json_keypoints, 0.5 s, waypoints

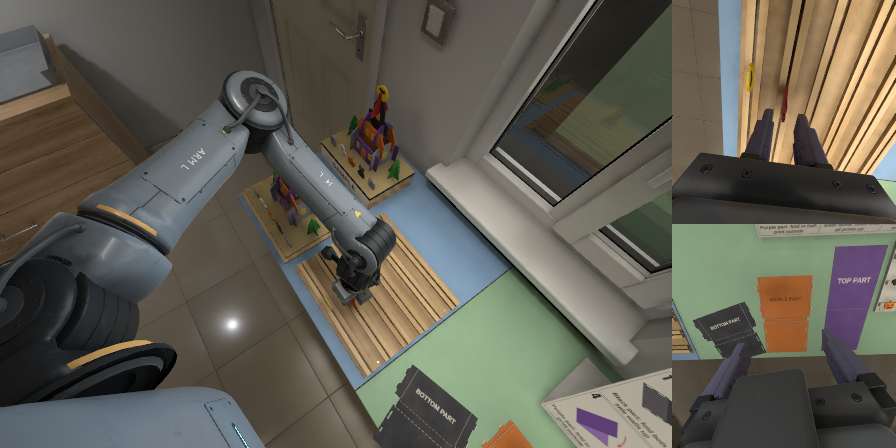R 370 -385 254, 0 0 -100, 0 -100 0, 94. L 354 148 102, 0 0 -100, 99 -15 0, 28. Base. Head 47 63. Camera 203 47 843, 31 34 -89, 74 -68 0
{"right": {"points": [370.3, -385.4, 374.2, 370.5, -328.2, 254.4, 370.5, -442.2, 254.1]}, "left": {"points": [353.7, 147.1, 221.6, 377.4, 143.9, 101.6, 330.0, 151.2, 101.6]}, "base": [0.0, 0.0, 0.000], "head": [0.828, 1.098]}

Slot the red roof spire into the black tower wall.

{"right": {"points": [370.4, -385.4, 374.2, 370.5, -328.1, 254.3, 370.6, -442.1, 254.0]}, "left": {"points": [353.6, 148.0, 193.6, 377.6, 144.6, 73.7, 330.2, 151.9, 73.6]}, "head": [0.827, 1.098]}
